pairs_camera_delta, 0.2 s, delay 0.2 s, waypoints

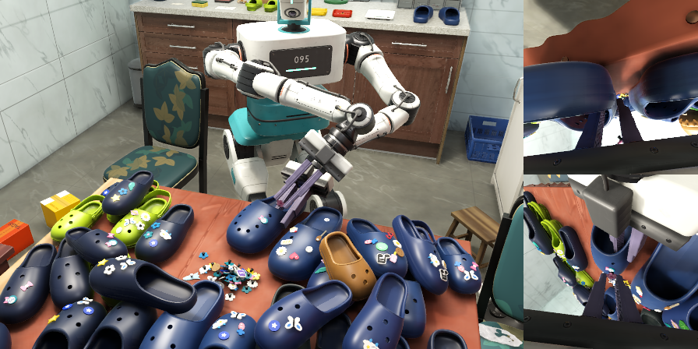R 51 59 1097, -69 72 7, 71 69 -12, 18. L 43 111 1152, -54 71 -46, 82 30 -49, 24. Camera 732, 0 -85 -52

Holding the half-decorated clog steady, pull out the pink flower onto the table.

R: position x=+5 y=-7 z=-5 rotation rx=-0.3 ry=-0.2 rz=+0.2 grip=-18 | L: position x=+0 y=+0 z=+0 rotation rx=-0.3 ry=+0.4 rz=+0.2
